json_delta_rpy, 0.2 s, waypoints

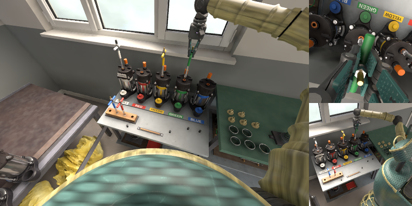R 807 -205 495, 0 0 -100, 26 96 0, 12. Base. Camera 127 1 821, 64 2 -77, 3 -100 0

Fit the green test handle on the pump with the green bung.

{"arm": {"position": {"x": 0.3, "y": 0.4, "z": -6.4}, "grip": 0.06}, "base": {"forward": 0.1, "left": 0.0, "turn_left": 0.0}}
